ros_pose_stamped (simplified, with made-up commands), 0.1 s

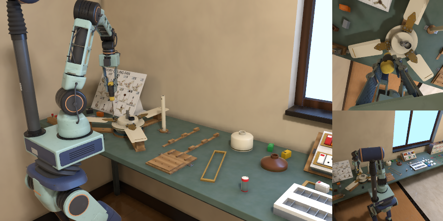R 402 212 259, 0 3 -100, 57 -82 -2, 31. Base. Camera -651 -1167 689, 69 65 -31, 67 -74 -3
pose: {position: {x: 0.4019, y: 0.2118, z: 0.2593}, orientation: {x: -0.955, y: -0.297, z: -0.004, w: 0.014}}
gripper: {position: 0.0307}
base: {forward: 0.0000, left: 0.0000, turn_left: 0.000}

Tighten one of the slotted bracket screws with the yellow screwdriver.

pose: {position: {x: 0.4026, y: 0.2106, z: 0.2573}, orientation: {x: -0.908, y: -0.419, z: -0.002, w: 0.014}}
gripper: {position: 0.0218}
